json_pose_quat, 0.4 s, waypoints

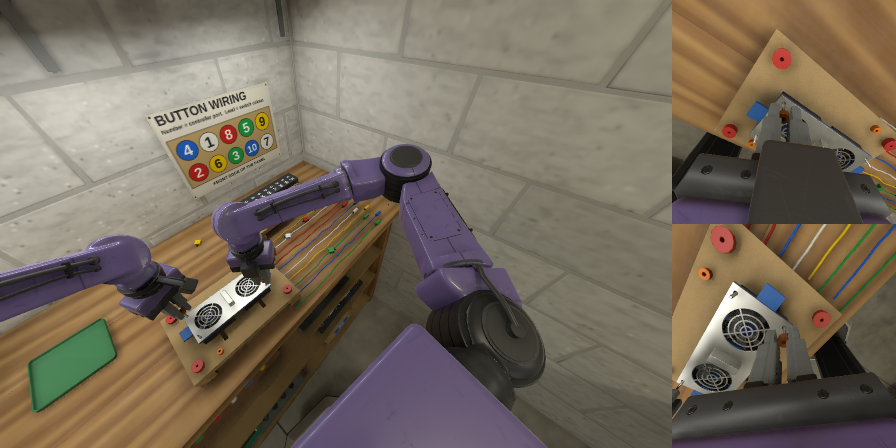R 464 -93 112, 0 0 -100, -54 -84 0, 13. L 510 96 112, 0 0 -100, 57 -82 0, 12. Base. Camera 112 -50 629, 53 -44 -72, -63 -77 0
{"right": {"position": [0.464, -0.093, 0.112], "rotation": [0.002, 0.959, -0.283, 0.001], "gripper": 0.013}, "left": {"position": [0.510, 0.096, 0.112], "rotation": [0.001, -0.955, -0.298, -0.002], "gripper": 0.012}, "base": [0.000, 0.000, 0.000]}

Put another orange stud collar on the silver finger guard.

{"right": {"position": [0.465, -0.094, 0.101], "rotation": [0.002, 0.959, -0.284, 0.002], "gripper": 0.000}, "left": {"position": [0.510, 0.095, 0.101], "gripper": 0.000}}
